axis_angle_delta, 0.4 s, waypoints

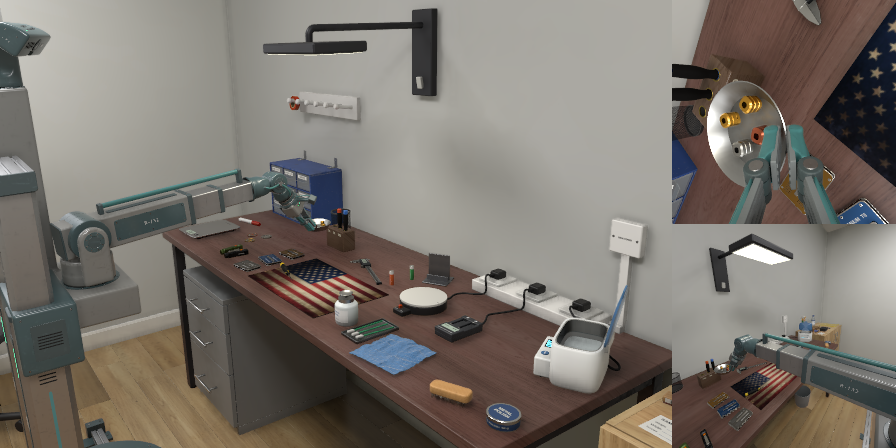R 825 67 138, 61 3 -79, -68 -51 -53, 5. Base. Camera -281 -1808 786, 52 80 -28, 83 -55 -3

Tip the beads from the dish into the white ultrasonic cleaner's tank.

position: -1.9 -11.3 1.0; rotation: 0.03 0.01 -1.00 7.6; gripper: 0.0
